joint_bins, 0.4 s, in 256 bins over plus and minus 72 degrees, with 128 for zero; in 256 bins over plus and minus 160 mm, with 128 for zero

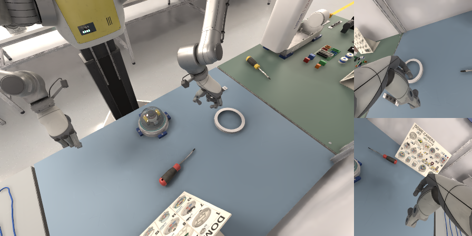R joints 98 82 -113 127 -133 48 -94, 516 -297 143, 0 0 -100, 100 0 0, 23, tips 15 23 122, 17 78 124, 7 47 80, -11 43 71. L joints 96 48 -109 85 -101 65 -76, 668 192 119, -14 -12 -98, -74 -65 18, 22, tips 15 -24 122, 17 -77 124, 6 -47 80, -11 -43 71. Torso joints 782. Base. Camera 1004 -171 705, -49 32 -81, 59 81 -4

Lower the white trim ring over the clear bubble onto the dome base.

128 128 128 128 128 128 128 57 128 128 128 128 128 128 128 128 128 128 128 128 116 134 133 99 142 120 92 59 127 131 128 128 128 128 128 128 128 128 128 129 128 128 128 128
